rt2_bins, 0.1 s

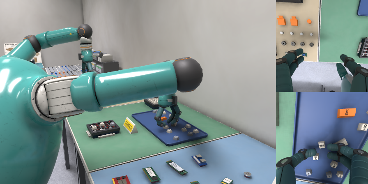R 528 -259 20, -1 0 -100, 99 -13 -1, 24, tips 0 -22 130, 12 20 131, -12 19 130. L 473 186 172, 1 0 -100, -41 -91 0, 97, tips 0 58 145, 12 -57 146, -12 -57 147. Base. Camera -238 -799 417, 71 65 -26, 67 -74 -3

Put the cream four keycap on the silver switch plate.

0 128 128 126 128 128 128 220 128 129 128 128 126 128 128 127 128 128 128 128 128 128 128 57 128 128 128 128 128 128 128 128 128 128 128 128
